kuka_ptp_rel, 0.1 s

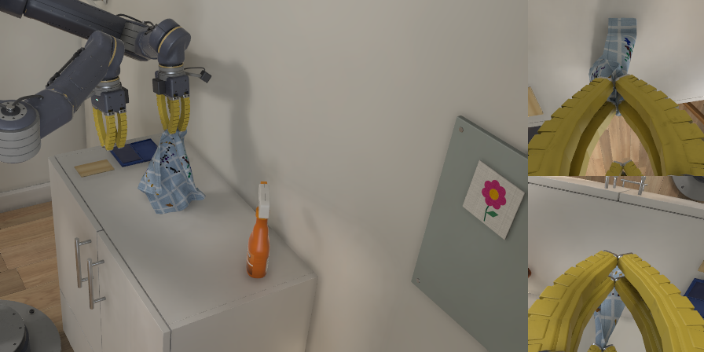R joints 81 21 -82 110 123 -130 86, 532 -55 1016, 12 -11 -99, -73 66 -16, 0. L joints 67 19 -56 91 114 -134 -24, 652 69 1023, 11 -11 -99, 72 -67 16, 0. Camera 1129 -1434 1907, -13 83 -54, 97 21 9

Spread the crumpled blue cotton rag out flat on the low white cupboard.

R: PTP_REL {A1 0.24, A2 0.21, A3 0.02, A4 0.18, A5 0.26, A6 0.01, A7 -0.01}
L: PTP_REL {A1 0.15, A2 -0.16, A3 -0.11, A4 0.16, A5 -0.18, A6 -0.08, A7 -0.15}
L: GRIP(0.9)
